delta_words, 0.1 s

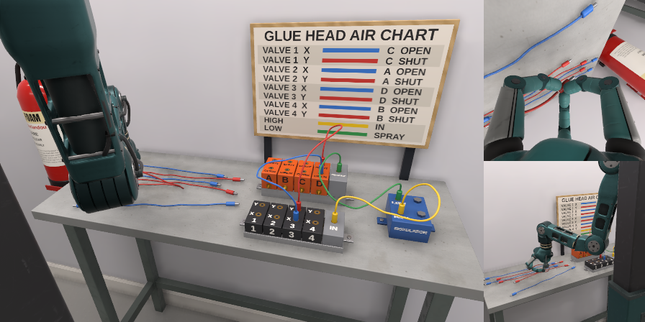R -351 439 759, -34 76 55, -44 -64 62, 8, tips 0 -14 136, 7 4 133, -13 7 136. Base. Camera 534, -3 48 87, 100 5 0

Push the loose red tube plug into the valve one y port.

R right 55 up 19 near 14 tipaway 7 ccw 7 tipright 14 close 8t500504497i499499500m506497496 B500500500
